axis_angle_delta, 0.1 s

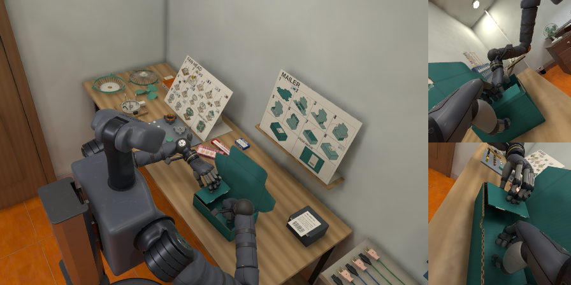R 462 -22 16, 0 0 -100, 40 92 0, 22, tips 15 29 123, 21 66 124, 4 67 124, -13 70 121, -28 73 109. L 453 112 73, 6 -61 -79, -7 79 -61, 47, tips 15 -16 125, 21 -78 125, 4 -78 125, -13 -78 122, -27 -80 109. Base. Camera -190 -647 1211, 49 57 -66, 81 -58 9

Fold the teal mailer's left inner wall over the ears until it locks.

right position: -0.2 -0.4 -2.0; rotation: -0.78 0.63 0.04 1.3; gripper: 2.9; thumb: 0.0 -0.4 0.1; index: 0.0 0.3 0.1; middle: 0.0 0.1 0.1; ring: 0.0 -0.1 0.0
left position: 0.3 -0.4 -0.9; rotation: 0.99 0.13 0.05 9.7; gripper: 4.7; thumb: 0.0 0.0 0.0; index: 0.0 0.1 0.0; middle: 0.0 0.1 0.0; ring: 0.0 0.0 0.0; little: 0.0 -0.1 0.0
base: 0.0 0.0 0.0
